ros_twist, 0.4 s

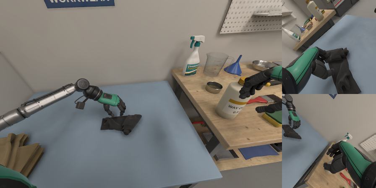R 411 -214 1112, 21 15 -97, 79 55 26, 30, tips 15 24 124, 21 69 125, 4 69 125, -13 70 122, -28 72 109. L 468 250 873, 2 -9 -100, -32 94 -9, 30, tips 15 -25 124, 21 -69 125, 4 -69 125, -13 -70 122, -27 -72 109. Base. Head 14 33. Camera 138 21 1316, 75 20 -63, 24 -97 -3

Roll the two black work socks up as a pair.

right_twist: {linear: {x: 0.000, y: 0.000, z: 0.000}, angular: {x: 0.00, y: 0.00, z: 0.00}}
right_gripper: {position: 0.030}
right_thumb: {thumb_x: 0.000, thumb_y: 0.000, thumb_z: 0.000}
right_index: {index_x: 0.000, index_y: 0.000, index_z: 0.000}
right_middle: {middle_x: 0.000, middle_y: 0.000, middle_z: 0.000}
right_ring: {ring_x: 0.000, ring_y: 0.000, ring_z: 0.000}
right_little: {little_x: 0.000, little_y: 0.000, little_z: 0.000}
left_twist: {linear: {x: -0.028, y: 0.085, z: -0.016}, angular: {x: 0.08, y: 0.04, z: 0.02}}
left_gripper: {position: 0.030}
left_thumb: {thumb_x: 0.000, thumb_y: 0.000, thumb_z: 0.000}
left_index: {index_x: 0.000, index_y: 0.000, index_z: 0.000}
left_middle: {middle_x: 0.000, middle_y: 0.000, middle_z: 0.000}
left_ring: {ring_x: 0.000, ring_y: 0.000, ring_z: 0.000}
left_little: {little_x: 0.000, little_y: 0.000, little_z: 0.000}
cmd_vel: {linear: {x: 0.000, y: 0.000}, angular: {z: 0.000}}
head: {pan: 0.00, tilt: 0.00}
